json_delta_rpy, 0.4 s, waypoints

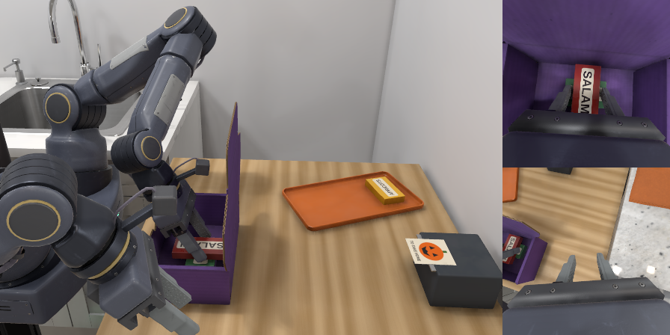R 428 -397 180, 52 19 -83, 35 -94 0, 40. L 398 -91 40, 47 0 -88, 1 -100 0, 58. Base. Camera 529 -783 596, -4 87 -48, 100 5 0

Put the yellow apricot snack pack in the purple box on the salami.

{"right": {"position": {"x": 0.1, "y": -0.1, "z": -0.1}}, "left": {"position": {"x": -1.0, "y": 0.0, "z": 10.3}, "rotation": {"roll": 0.1, "pitch": -0.4, "yaw": 0.0}, "grip": 0.94}, "base": {"forward": -0.2, "left": 0.0, "turn_left": 0.0}}
